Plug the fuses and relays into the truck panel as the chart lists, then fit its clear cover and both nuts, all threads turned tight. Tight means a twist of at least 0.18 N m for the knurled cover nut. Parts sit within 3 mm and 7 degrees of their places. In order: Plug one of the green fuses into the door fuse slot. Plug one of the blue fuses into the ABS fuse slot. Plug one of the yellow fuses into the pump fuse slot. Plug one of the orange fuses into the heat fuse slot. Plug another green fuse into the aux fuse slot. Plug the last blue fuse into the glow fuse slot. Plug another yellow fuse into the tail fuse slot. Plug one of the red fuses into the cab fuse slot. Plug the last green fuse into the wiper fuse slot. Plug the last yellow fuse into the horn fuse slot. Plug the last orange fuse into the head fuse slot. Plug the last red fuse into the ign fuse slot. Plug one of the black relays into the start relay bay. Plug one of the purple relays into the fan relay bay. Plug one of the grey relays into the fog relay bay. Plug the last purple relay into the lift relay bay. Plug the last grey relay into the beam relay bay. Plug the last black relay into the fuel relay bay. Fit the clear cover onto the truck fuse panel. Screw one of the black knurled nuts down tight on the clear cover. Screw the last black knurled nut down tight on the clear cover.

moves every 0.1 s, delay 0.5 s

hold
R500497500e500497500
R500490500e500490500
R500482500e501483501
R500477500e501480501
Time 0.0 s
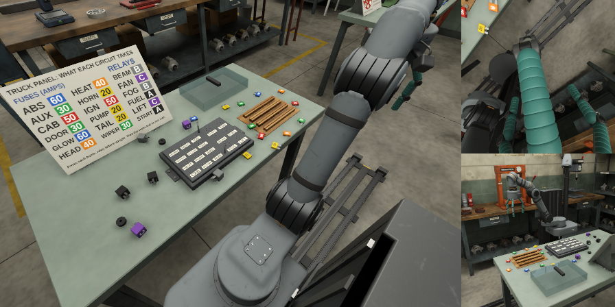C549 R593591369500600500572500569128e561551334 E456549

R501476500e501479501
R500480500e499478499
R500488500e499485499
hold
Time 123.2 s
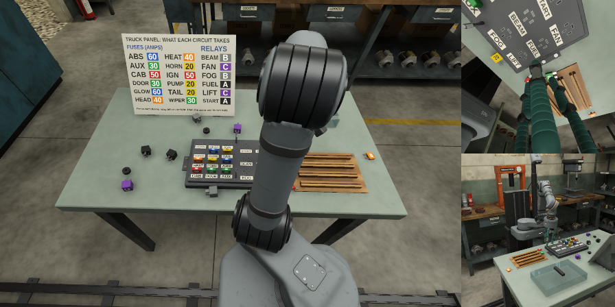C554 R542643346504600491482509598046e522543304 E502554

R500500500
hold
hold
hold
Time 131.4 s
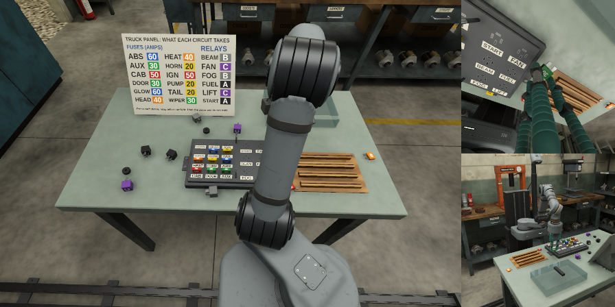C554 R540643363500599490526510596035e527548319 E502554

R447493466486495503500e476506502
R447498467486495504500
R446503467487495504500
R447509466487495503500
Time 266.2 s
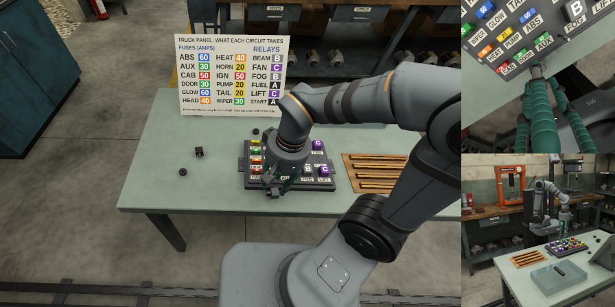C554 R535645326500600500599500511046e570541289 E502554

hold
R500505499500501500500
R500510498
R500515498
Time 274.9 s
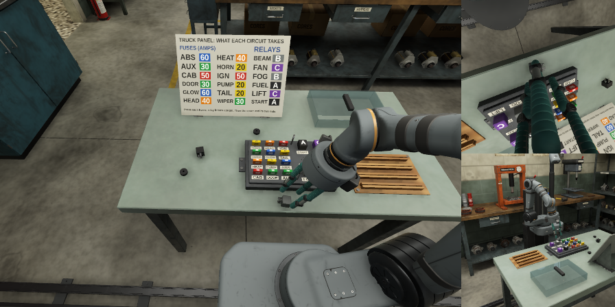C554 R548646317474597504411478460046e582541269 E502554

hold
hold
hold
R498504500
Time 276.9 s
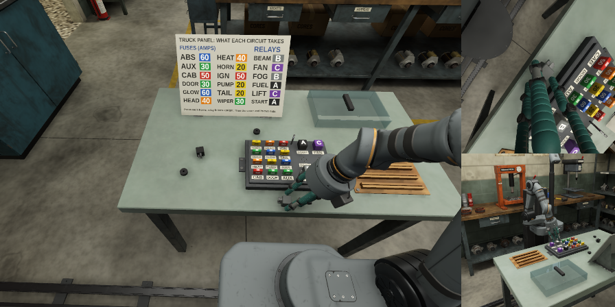C554 R550657317470595506406470515046e580543275 E502554

hold
R500500500500500500506
hold
hold
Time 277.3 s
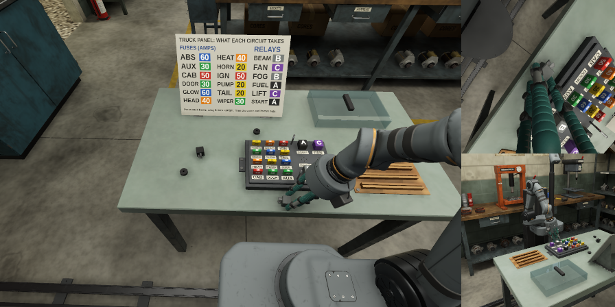C554 R550657317470595506406470515033e580543275 E502554

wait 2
R501496500500500500490
R502492500
R504487500
R505485499
R504487499
R502492500
R501497500
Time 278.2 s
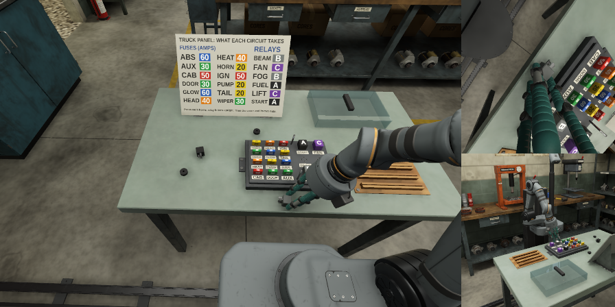C554 R550656317470595506406469515033e580543274 E502554

hold
hold
hold
hold
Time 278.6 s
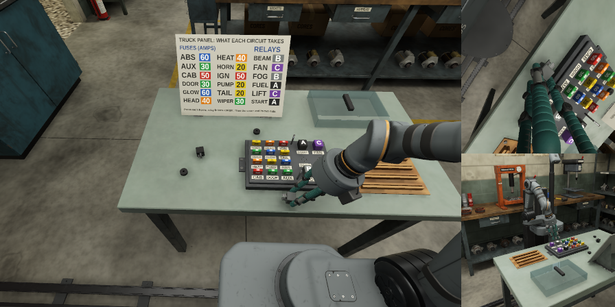C554 R552650317470595506406469515033e582542269 E502554

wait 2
R500492500500499501500
R501484502501496501500
R503477506505487503500
R504473510508477506500
R506474513511470508500
R506478515515465509500
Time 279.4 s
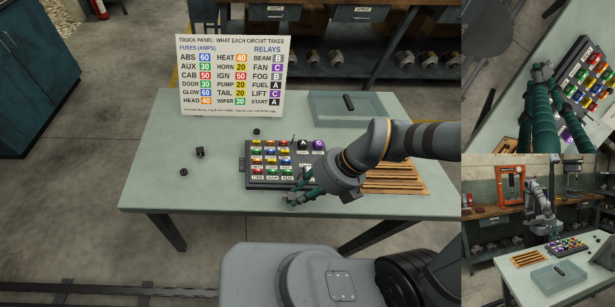C554 R552650317470595505406469515033e582542269 E502554

R507483516518464510500
R507487517520464510500
R507489518522464510500
R507491517523465510500
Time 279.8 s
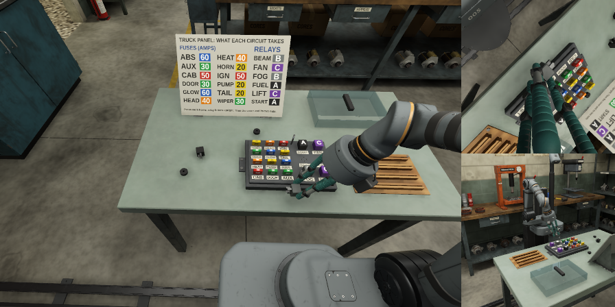C554 R554639320463593506408463489033e583541265 E502554

R507493517525466510500
R507495517527467510500
R507496517528469511500
R507497517529470511500
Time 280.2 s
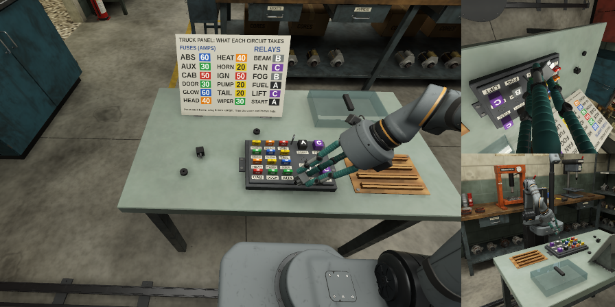C554 R556632327447585505434463434033e586542271 E502554

R507499517531471510500e519520522
R507500516533472510500e519521521
R507501515534474511500
R507502517534476511500
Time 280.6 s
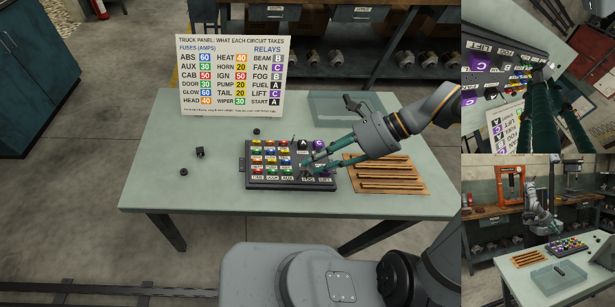C554 R560629334433574505481489403033e591546281 E502554

R506504517535477511500
R506506517537479511500
R506509517538481511500
R506512516537483511500
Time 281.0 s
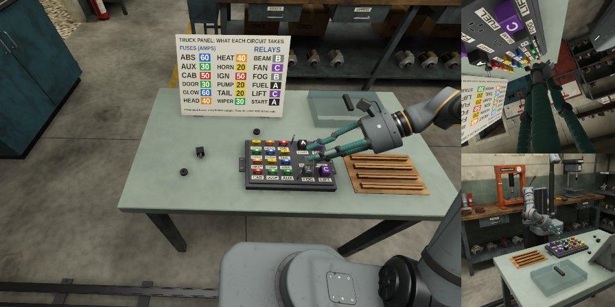C554 R563629341420560504521535409033e600554292 E502554

R505516514532487509500
R504519511526490507500
R502518506516494504500e507524510
R501515503508498502500
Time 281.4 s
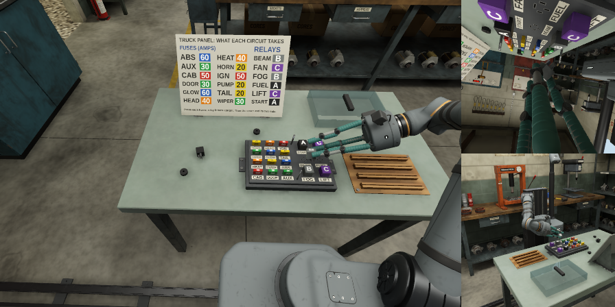C554 R566630349410544503537578450033e608564302 E502554

R500508500
hold
hold
hold
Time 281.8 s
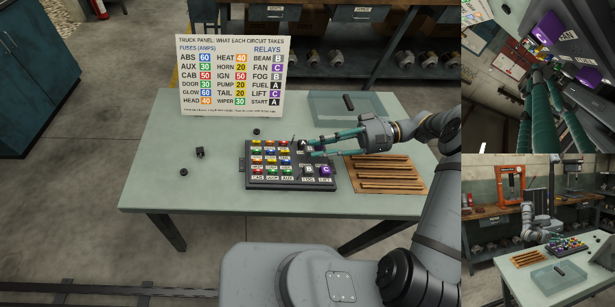C554 R568638354405531502531595495033e614577312 E502554

hold
hold
hold
R499504500
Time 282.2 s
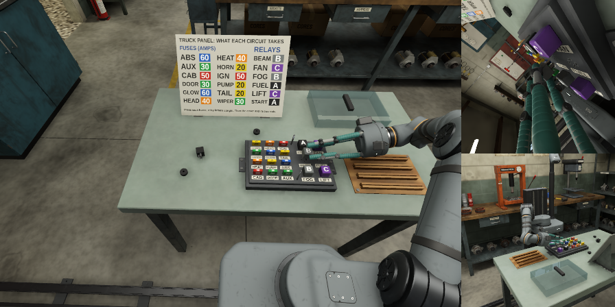C554 R568641354405530503530595499033e615582313 E502554

R499508499
R499508499
R500506500
R500505500
R500505500
hold
R500502500
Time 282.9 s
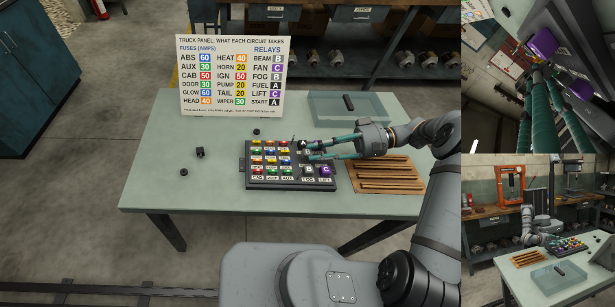C554 R568642354405530503530595499033e615583313 E502554

hold
hold
hold
hold
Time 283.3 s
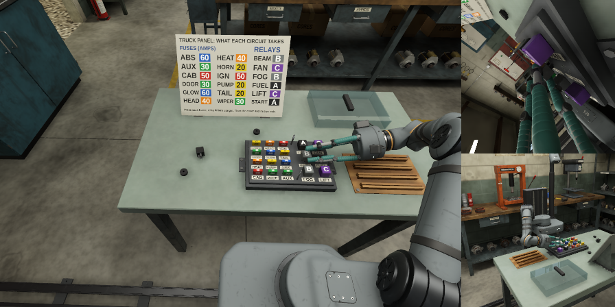C554 R568645354405530503530595499033e616584314 E502554

R500505500
R500509500
R500510500
R500512500
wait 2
R500503500
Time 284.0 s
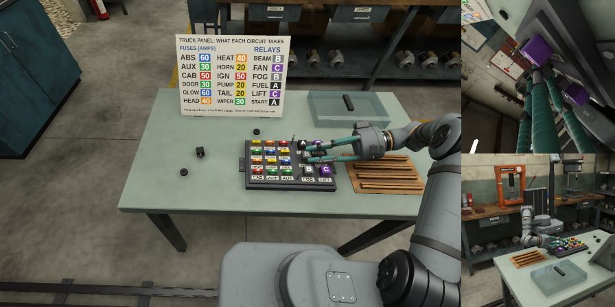C554 R568645354405530503530595499033e616584314 E502554

R500499500
hold
R500498500
hold
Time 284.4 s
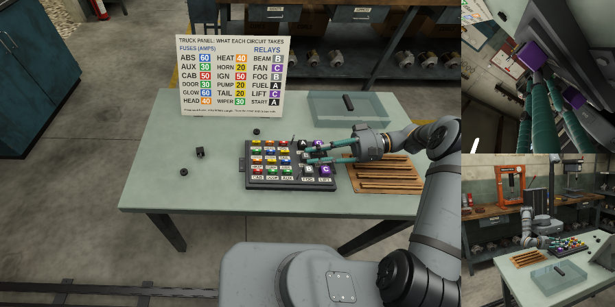C554 R568647355404529503529596499032e616586316 E502554

hold
hold
hold
R500498500500500500510
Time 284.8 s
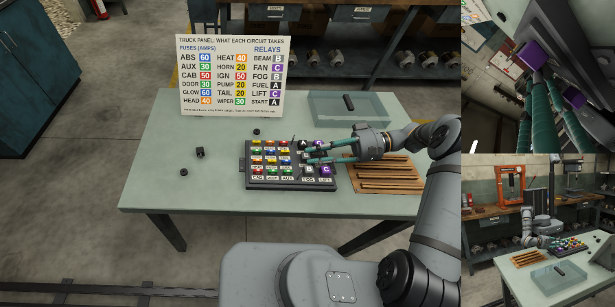C554 R568647354405530503530595499033e616585314 E502554

R500498500500500500506
hold
hold
hold
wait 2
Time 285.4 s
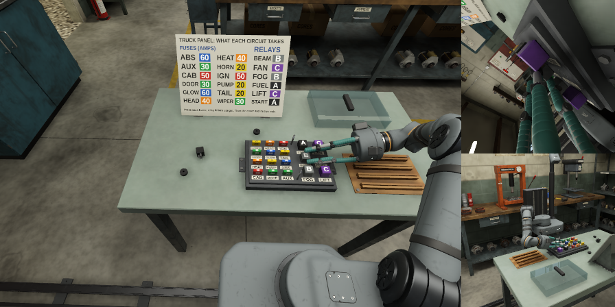C554 R567646354405531503531595499035e616585314 E502554

hold
R501501500
hold
hold
hold
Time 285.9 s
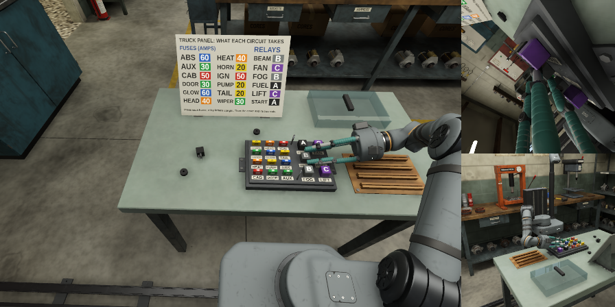C554 R568646354405531503531595499039e616585314 E502554

R500493500
R498485500499500500500
R489479502494501496500
R478478506489501491507
R466483509484501487500
R460489510481503485500
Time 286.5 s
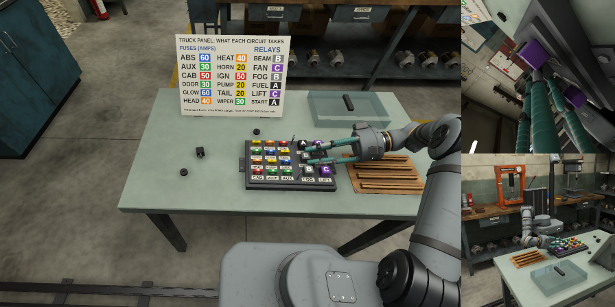C554 R568646354405531503531595499039e616585314 E502554

R458493510481505483500e462477502
R459495510481506482500
R459497510482507482500
R458499511483508482500
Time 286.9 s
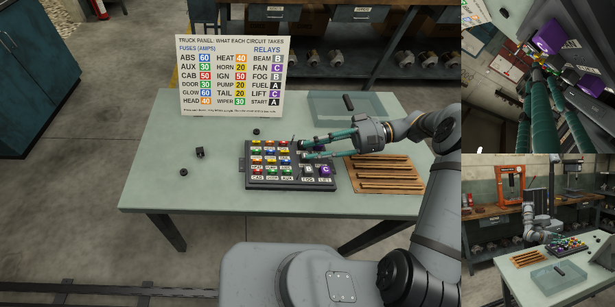C554 R563638356407537501537593491039e610576313 E502554

R457501510484509481500
R458501510484510481500
R458502510485511481500
R458503510487511480500
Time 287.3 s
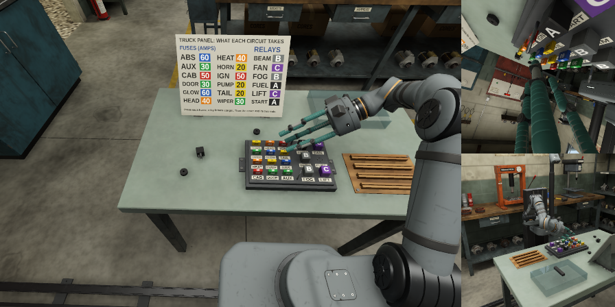C554 R546635360419557493556574464046e595565315 E502554

R458504509488512480500
R457505509489513480500
R458507509490513479500
R458508509492513479500e447513524
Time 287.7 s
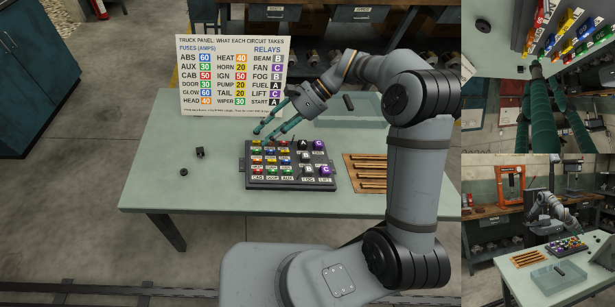C554 R527635364436575484567545440046e578560321 E502554

R458508508493514479500e444517524
R458510507494514479500e439520525
R458512507495514479500
R459515507496514479500
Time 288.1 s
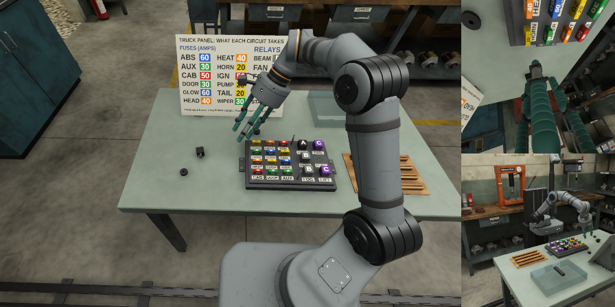C554 R509636369457587478563512424046e559561330 E502554

R464517504498512481500
R471518502499510484500
R482516500500507490500
R492513499500503495500
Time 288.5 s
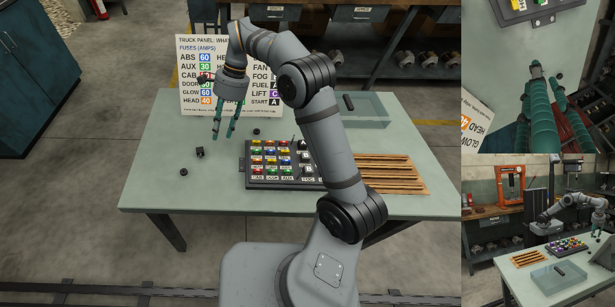C554 R491640372481594473546484413046e534568342 E502554

R499507499500501498500
R500502500
hold
hold
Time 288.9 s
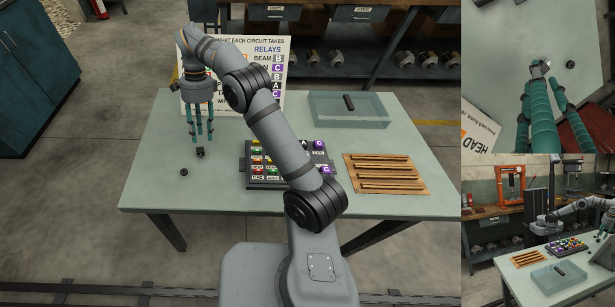C554 R476646374502595470523470407046e508578349 E502554

R500504499
R500509498501500500500
R501514496
R501515495
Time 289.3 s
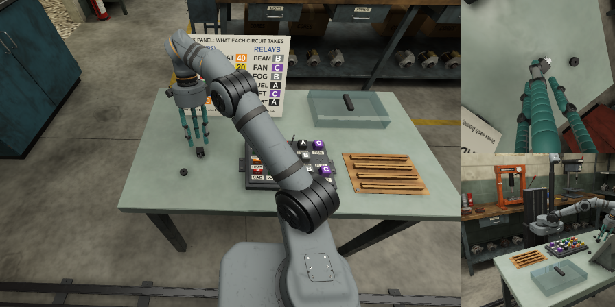C554 R473650374506595469519469407046e503581349 E502554

R501512496
R500507498
R500503499
hold
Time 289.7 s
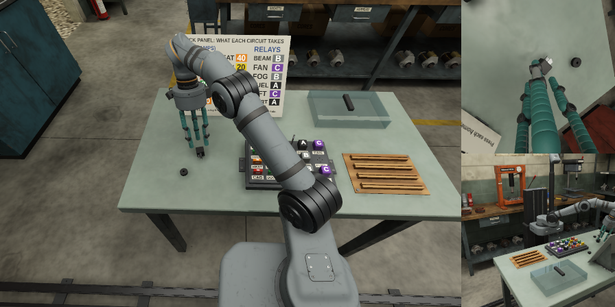C554 R473653373506595470519470407046e504582349 E502554

R500501500500500500484
hold
hold
R500500500
